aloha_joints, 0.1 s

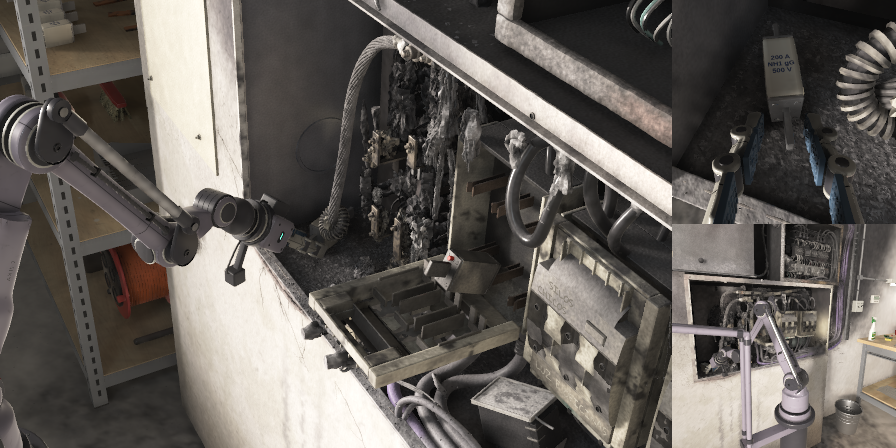R joints -24 31 145 -6 41 9, 560 230 25, 72 24 -65, 31 -95 -1, 36. Camera 9 -902 935, 39 72 -57, 88 -47 1
[-0.418, 0.537, 2.528, -0.110, 0.712, 0.160, 0.34]

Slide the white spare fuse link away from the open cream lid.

[-0.417, 0.538, 2.528, -0.109, 0.712, 0.159, 0.00]
